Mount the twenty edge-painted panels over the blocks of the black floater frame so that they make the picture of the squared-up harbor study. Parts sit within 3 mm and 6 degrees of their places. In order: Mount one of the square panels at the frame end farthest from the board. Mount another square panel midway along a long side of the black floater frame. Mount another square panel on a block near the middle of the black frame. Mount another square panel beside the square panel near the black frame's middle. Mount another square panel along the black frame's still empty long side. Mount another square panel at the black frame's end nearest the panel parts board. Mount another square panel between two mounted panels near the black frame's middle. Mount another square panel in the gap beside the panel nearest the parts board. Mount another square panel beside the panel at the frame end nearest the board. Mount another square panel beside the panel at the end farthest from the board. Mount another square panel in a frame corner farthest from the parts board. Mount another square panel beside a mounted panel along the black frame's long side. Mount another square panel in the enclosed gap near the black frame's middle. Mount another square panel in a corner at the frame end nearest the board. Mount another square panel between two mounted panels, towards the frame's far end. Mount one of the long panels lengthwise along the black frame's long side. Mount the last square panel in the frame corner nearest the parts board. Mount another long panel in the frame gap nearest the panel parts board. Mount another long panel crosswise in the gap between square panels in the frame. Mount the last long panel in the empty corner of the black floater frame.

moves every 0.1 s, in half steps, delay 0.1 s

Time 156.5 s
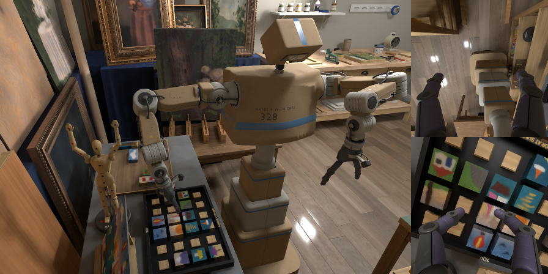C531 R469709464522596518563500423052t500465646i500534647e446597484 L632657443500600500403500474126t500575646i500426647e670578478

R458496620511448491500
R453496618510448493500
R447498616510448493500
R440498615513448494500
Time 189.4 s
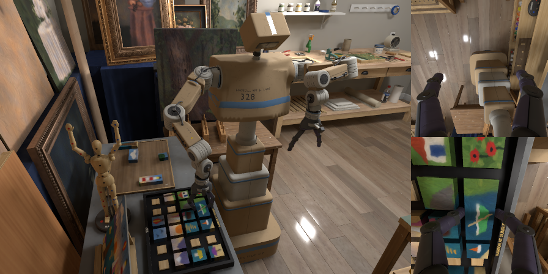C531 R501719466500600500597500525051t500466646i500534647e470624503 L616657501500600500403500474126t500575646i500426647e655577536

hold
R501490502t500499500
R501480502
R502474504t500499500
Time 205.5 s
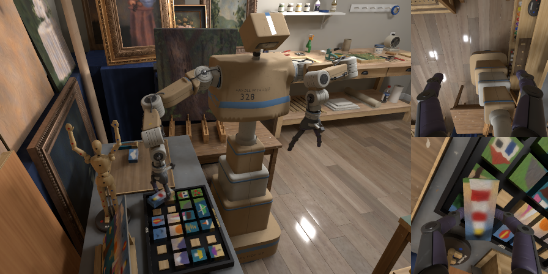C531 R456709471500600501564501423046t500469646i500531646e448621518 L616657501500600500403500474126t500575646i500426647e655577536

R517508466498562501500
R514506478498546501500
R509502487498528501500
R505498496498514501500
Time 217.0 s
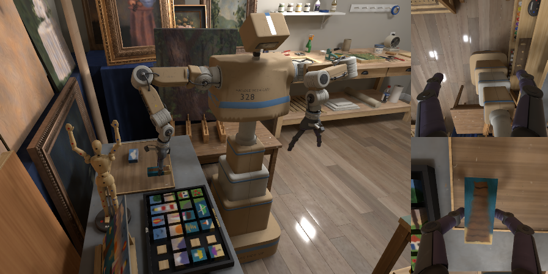C531 R449708514482598496478500598046t500469646i500531646e430601541 L616657501500600500403500474126t500575646i500426647e655578536

R550494436e518630492
R542496448e529588472
R539498456500498500500e530542455
R541498451e534512439
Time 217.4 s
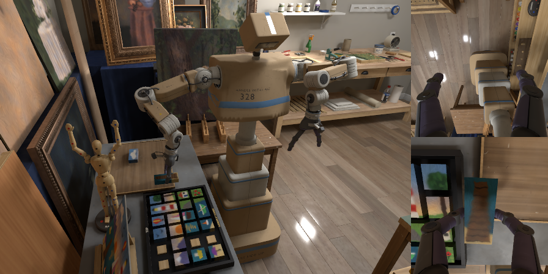C531 R459708502482598496477500597046t500469646i500531646e435620536 L616657501500600500403500474126t500575646i500426647e655577536

R545496444e541500426
R547494439e544496427
R555494429498498501500e556500424
R567494415e572502417
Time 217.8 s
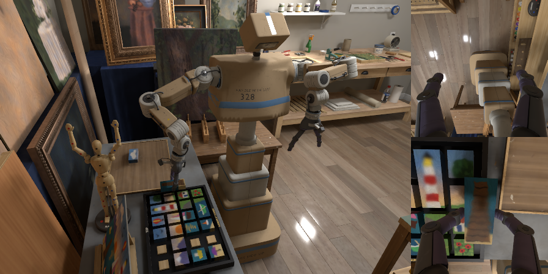C531 R469708489482598496477500597046t500469646i500531646e444620522 L616657501500600500403500474126t500575646i500426647e655578536

R576494406500498500500e588494409
R579496403500498500500e598482411
R578498405e603476422
R575504409498498501500e617472429
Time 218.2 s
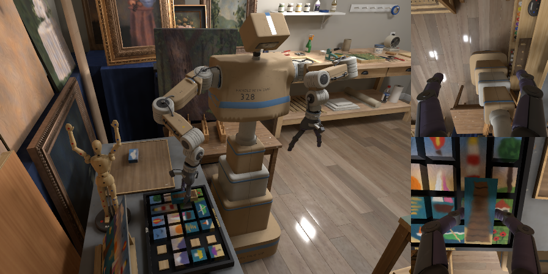C531 R485708468482598496476499597046t500469646i500531646e464617504 L616657500500600500403500474126t500575646i500426647e655577536

R563506421e609482450
R549502434496498502500
R531500462
R513498485
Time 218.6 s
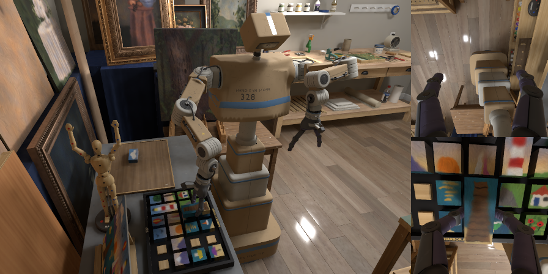C531 R496710453481598496474499597046t500469646i500531646e484615496 L616657501500600500403500474126t500575646i500426647e655577536

R503498501
hold
hold
hold
hold
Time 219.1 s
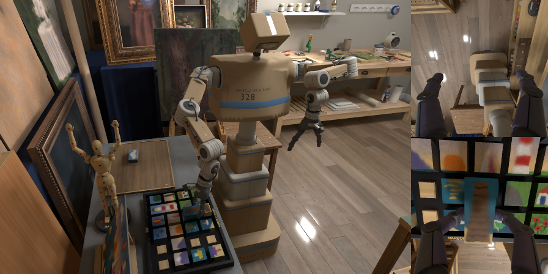C531 R496710453481598495474500597046t500469646i500531646e484615496 L616657501500600500403500474126t500575646i500426647e655577536

hold
R501496506
hold
R500496504
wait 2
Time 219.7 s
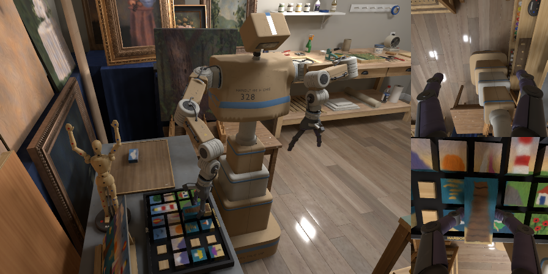C531 R496710453481598495474500597046t500469646i500531646e484615496 L616657501500600500403500474126t500575646i500426647e655577536

B504500500
B512500500
B522500499
B529500499
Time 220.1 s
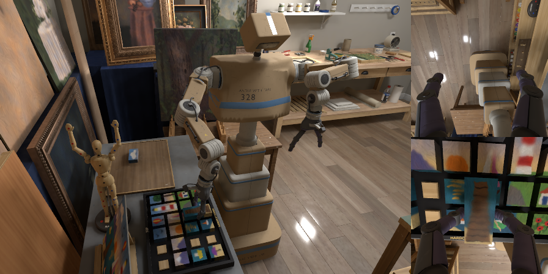C531 R497710449481598495474500597046t500469646i500531646e485616491 L617657497500600500403500474126t500575646i500426647e656578531

B534500499
B536500499
B537500499
B535500499
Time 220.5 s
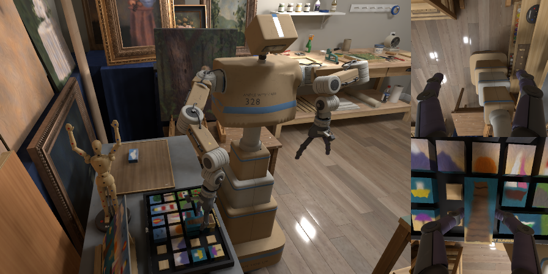C531 R501710434481598495475500597046t500469646i500531646e489615477 L621657481500600500403500475126t500575646i500426647e659577516

B529500500
B523500500
B516500500
hold
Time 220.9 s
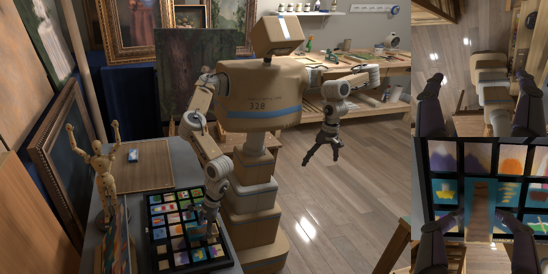C531 R503710424481598495475500597046t500469646i500531646e491615467 L623657471500600500403500475126t500575646i500426647e662577506

hold
hold
hold
hold
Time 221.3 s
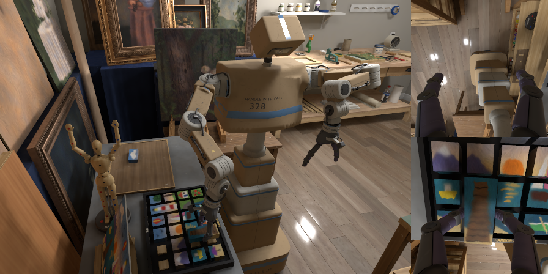C531 R503710424481598495475500597046t500469646i500531646e491615467 L623657471500600500403500475126t500575646i500426647e662577506

R504518498
R504536498
R503534501
R502522504
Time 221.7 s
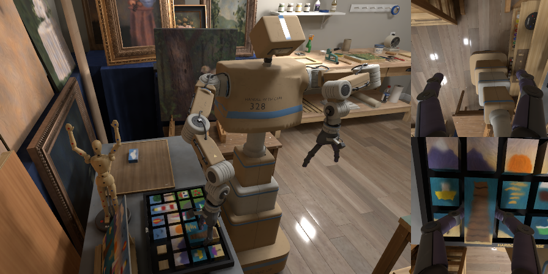C531 R504716424481598496475500597046t500469646i500531646e495619467 L623657471500600500403500475126t500575646i500426647e662577506

R502512504
R502506504
hold
hold
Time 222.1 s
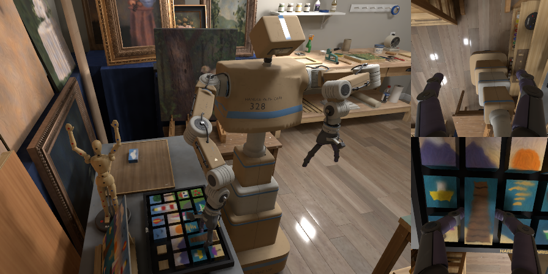C531 R504719424481598495475500597046t500469646i500531646e496621468 L623657471500600500403500475126t500575646i500426647e662577506

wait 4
R501494502
hold
hold
Rt500507498i500490498
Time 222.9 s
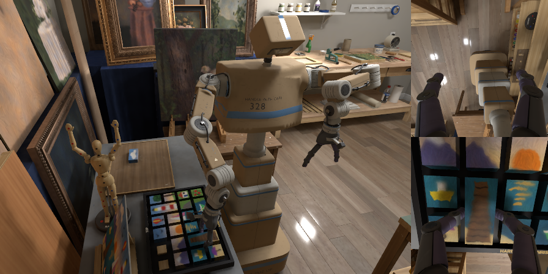C531 R504718424481598495475500597046t500469646i500532646e496621467 L623657471500600500403500475126t500575646i500426647e662577506

Rt500502500i500496500
Rt500499500i500501500
Rt500496500i500502500
Ri500502500
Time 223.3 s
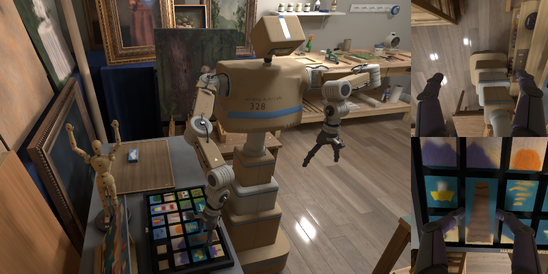C531 R504718423481598495475500597050t500468646i500534647e496621467 L623657471500600500403500475126t500575646i500426647e662577506

hold
hold
R501488506
R501480506
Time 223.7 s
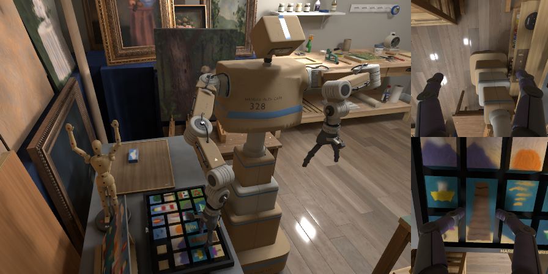C531 R504718424481598495475500597053t500466646i500535647e496620467 L623657471500600500403500475126t500575646i500426647e662577506

R502476504t500499500i500499500
R499472507
R486464526500506500500
R469460552501514497500
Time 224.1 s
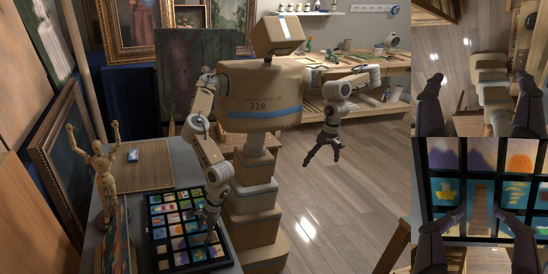C531 R502712425481598495476500597053t500465646i500534647e490617468 L624657471500600500403500475126t500575646i500426647e662577506

R447470577501524497500
R434484596501530497500e401480538
R428492607500532496500e400482550
R426496613502534495500
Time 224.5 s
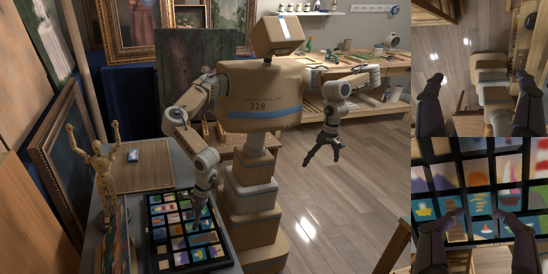C531 R489708444483598498496501600053t500465646i500534647e468612476 L623657471500600500403500475126t500575646i500426647e662578506

R425498611502536495500
R426498608502534495500
R423498612502534495500
R426498608500534496500
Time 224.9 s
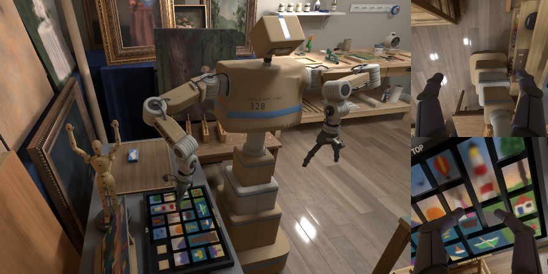C531 R471709470487599503524501597053t500465646i500534647e448610494 L623657471500600500403500475126t500575646i500426647e662577506

R424498609500534496500
R426496608500534496500
R423496612500534496500
R423496612498534496500
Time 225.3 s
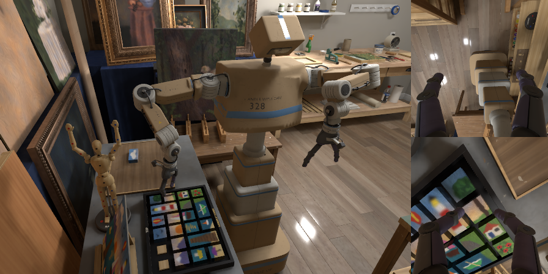C531 R457709489490599505545500589053t500465646i500534647e436603517 L623657471500600500403500475126t500575646i500426647e662578506

R424496609498534496500e480454610
R426496608498534496500e492460603
R425498606498534496500e500462597
R423498612497534497500e507462589
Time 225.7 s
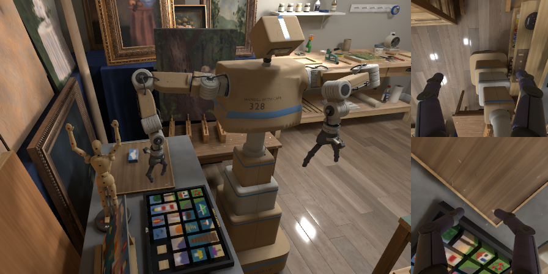C531 R440709513494600505566500575053t500465646i500534647e434594540 L623657471500600500403500475126t500575646i500426647e662578506

R425496606497532497500e512470580
R424496609497534497500e516476574
R426496608497534497500e517486561
R424496609497534499500e518502564
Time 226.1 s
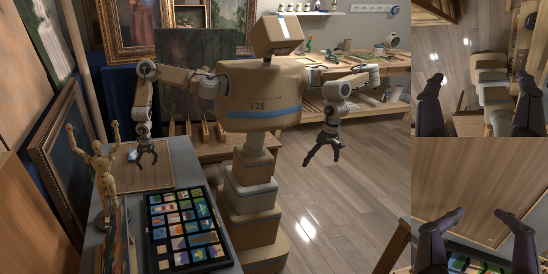C531 R424709535498600504582500557053t500465646i500534647e437589556 L623657471500600500403500475126t500575646i500426647e662578506

R422498610497534499500e517512556
R426504608497534499500e513522543
R426508608497532499500e508536532
R430510602496530500500e508546527
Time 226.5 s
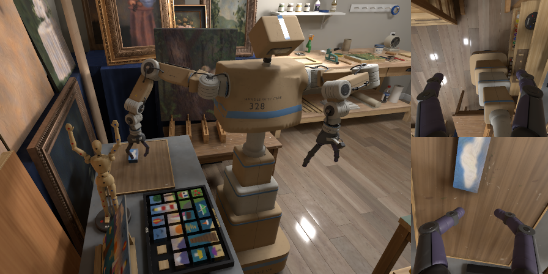C531 R408710558500600502594499535053t500465646i500534647e440593566 L623657471500600500403500475126t500575646i500426647e662578506

R443508583496526502500e506554524
R458504563498520501500e506552517
R479500536e501534506
R492498512501504502500
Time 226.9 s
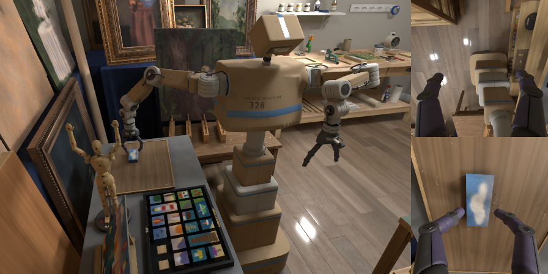C531 R398712571501600499598500521053t500465646i500534647e441603570 L623657472500600500403500475126t500575646i500426647e662578506

hold
hold
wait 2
R503498501
R502500499
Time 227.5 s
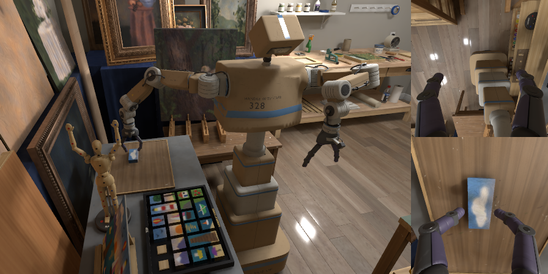C531 R398711571500600500598500520053t500465646i500534647e441603570 L623657471500600500403500475126t500575646i500426647e662578506

hold
hold
hold
R503512503t500498500i500502500
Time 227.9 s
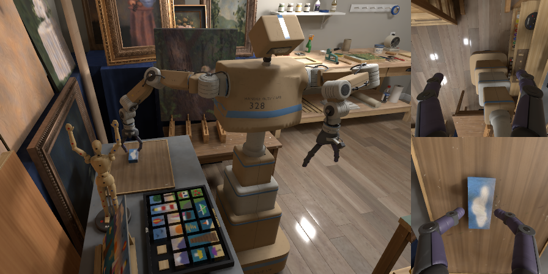C531 R398712571500600500598500520053t500465646i500534647e441603570 L623657471500600500403500475126t500575646i500426647e662578506

R503526503
R503530501
R503528501502500499500
R503520503
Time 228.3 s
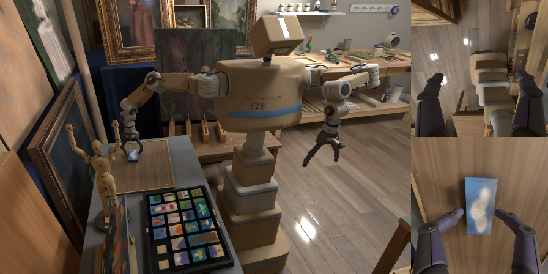C531 R398718571500600500598500520056t500463646i500536647e442611569 L623657471500600500403500475126t500575646i500426647e662578506

R503510501
hold
R501498502
hold
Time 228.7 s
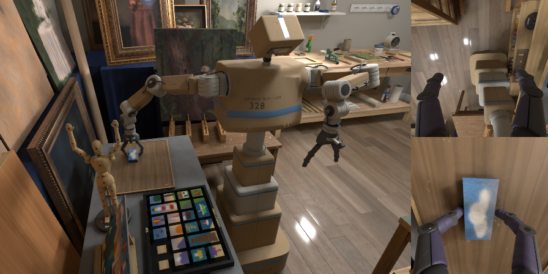C531 R398720571500600500598500520056t500463646i500536647e442613569 L623657471500600500403500475126t500575646i500426647e662578506

hold
Rt500505500i500495500
hold
Rt500505500i500495500
Rt500505500i500494500
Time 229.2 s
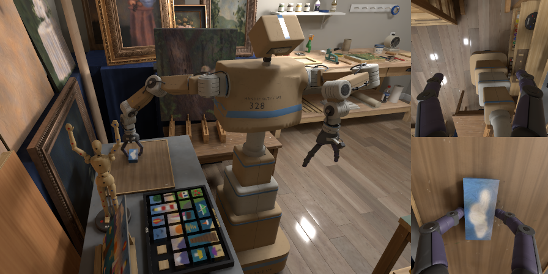C531 R398720571500600500598500520048t500467646i500532647e442613569 L623657471500600500403500475126t500575646i500426647e662578506

Rt500502500i500496499
Rt500505499i500491498
Rt500508498i500486496
Rt500509498
Rt500510498i500486497
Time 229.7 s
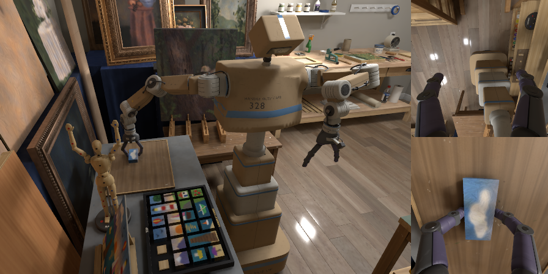C531 R398720571500600500598500520046t500468646i500531646e442613569 L623657471500600500403500475126t500575646i500426647e662578506

R503488501
R501476502e504490509
R501466502e506484513
R501458502e506476513
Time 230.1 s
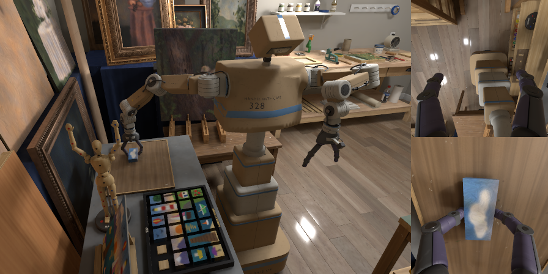C531 R398717571500600500598500520046t500468646i500531646e443611571 L623657471500600500403500475126t500575646i500426647e662578506

R503454503
R503454501
R503470501
hold
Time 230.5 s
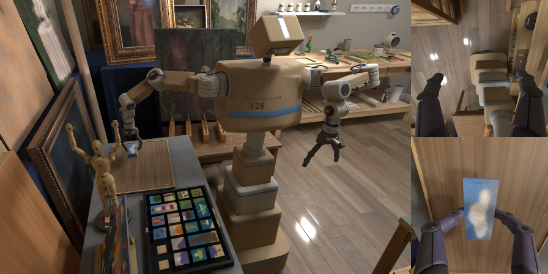C531 R398708571500600501598500520046t500468646i500531646e443604573 L623657471500600500403500475126t500575646i500426647e662578506

hold
R501498502
B501500500
B507500500
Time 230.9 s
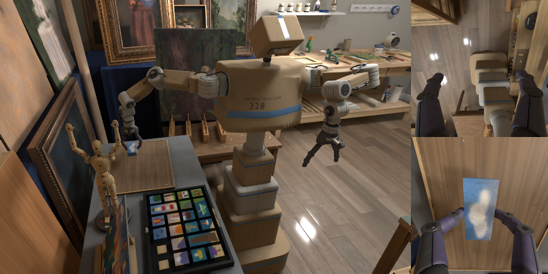C531 R398708571500600500598500520046t500468646i500531646e443604573 L623657471500600500403500475126t500575646i500426647e662578506

B518500500
B529500500
B538499501
B542499501
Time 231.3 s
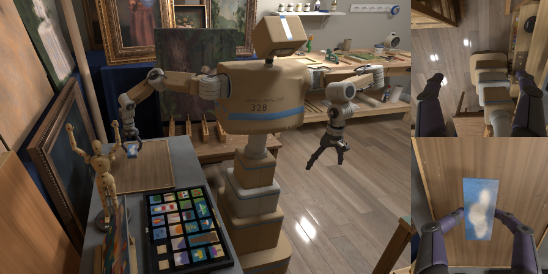C531 R401708560500600500598500520046t500468646i500531646e446604562 L626657461500600500403500475126t500575646i500426647e665578495

B542500500
L502496504 B536500500
B526500501
B515500501
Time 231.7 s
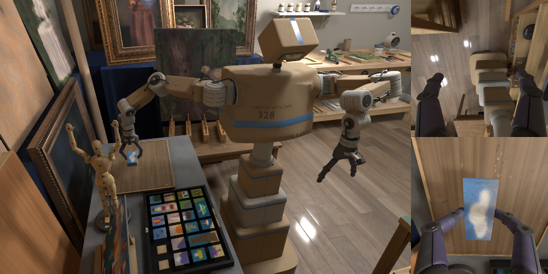C531 R405708544500600501598500520046t500468646i500531646e450604548 L630657445500600501403500474126t500575646i500426647e669577481

hold
hold
hold
hold
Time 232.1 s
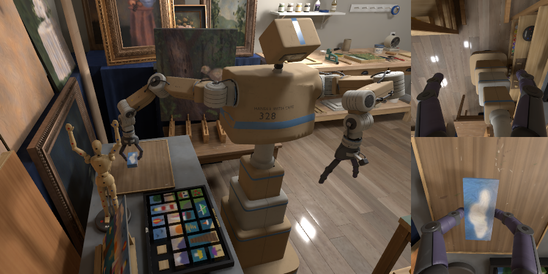C531 R405708544500600500598500520046t500468646i500531646e450605546 L630657445500600500403500474126t500575646i500426647e669577480

R506496495
R521496484
R543496469
R565496449
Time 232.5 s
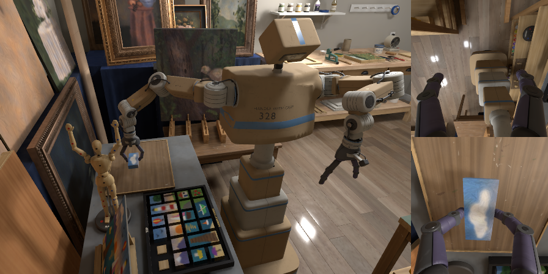C531 R409708540500600501598500520046t500468646i500531646e452603549 L630657445500600500403500474126t500575646i500426647e669578480

R580496429e514480522
R584496418498498501500e498466496
R588496409e482458471
R588498408e478476462
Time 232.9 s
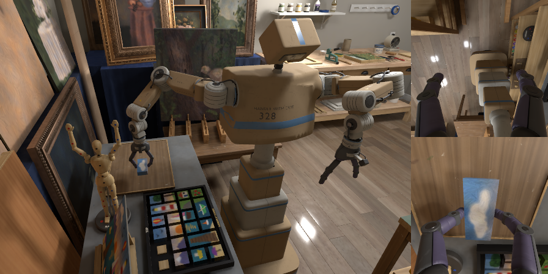C531 R426708523499600501598501521046t500468646i500531646e452596550 L631657445500600500403500474126t500575646i500426647e669577480

R584498405e478500462
R577498404e476518456
R575496398499498498500e468522440 L502494504
R567498397499498498500e465528424
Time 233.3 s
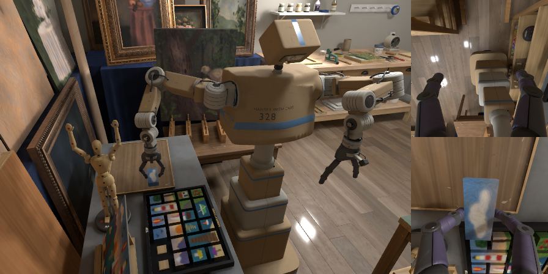C531 R443708503499600501598501522046t500468646i500531646e447598540 L630657445500600500403500474126t500575646i500426647e669578480

R563496392
R556498391499498498500
R554498387
R549496385e488520378
